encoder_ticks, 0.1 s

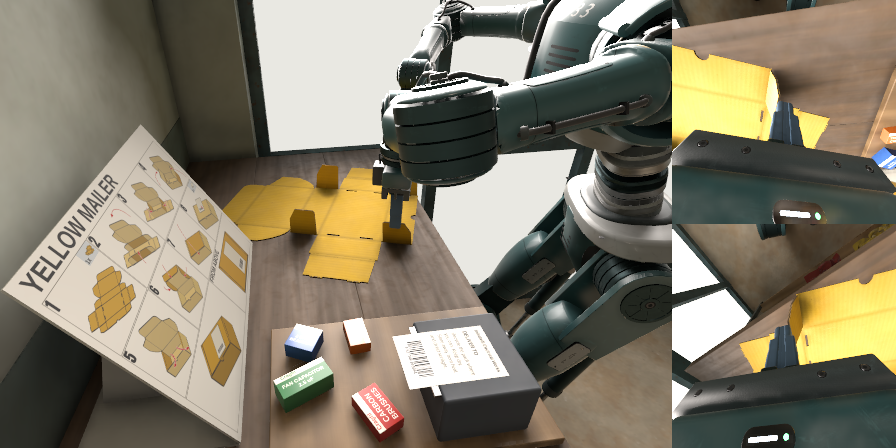R joints 87 43 -105 122 -101 77 -100, 361 -144 892, 1 0 -100, 1 100 0, 0. L joints 86 39 -103 120 -102 78 -97, 361 125 892, 1 1 -100, 0 100 1, 0. Torso joints 413. Base. Camera 314 782 1296, 20 -82 -53, -97 -22 -3
3042,2540,851,3431,897,2919,912,0,3026,2496,873,3415,893,2938,939,0,413,0,0,2048

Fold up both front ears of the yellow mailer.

3053,2488,845,3413,912,2911,943,0,3034,2447,869,3395,906,2933,965,0,409,0,0,2048
